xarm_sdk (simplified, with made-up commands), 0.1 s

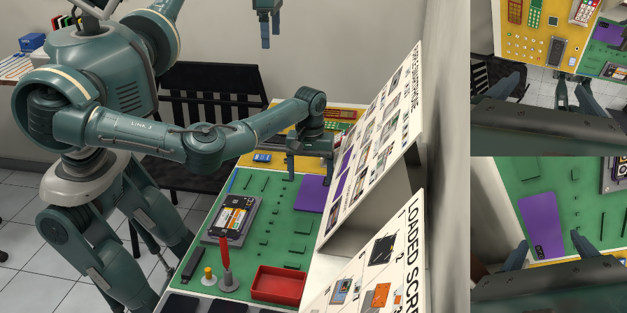R 523 69 51, 1 0 -100, -100 -1 -1, 83. L 365 338 320, 0 0 -100, 0 -100 0, 110. Base. Camera 698 -992 759, -28 81 -51, 95 29 -7
right.set_servo_cartesian([522.8, 68.7, 51.4, -179.2, 0.0, -89.4])
right.set_gripper_position(645)
left.set_servo_cartesian([365.0, 337.5, 320.5, -180.0, 0.0, 0.1])
left.set_gripper_position(850)
base.move(0.0, 0.0, 0.0)

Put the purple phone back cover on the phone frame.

right.set_servo_cartesian([523.4, 68.8, 35.3, -179.2, -0.1, -89.5])
left.set_servo_cartesian([364.9, 337.5, 320.3, -180.0, 0.0, 0.1])
base.move(-0.1, 0.0, 0.0)
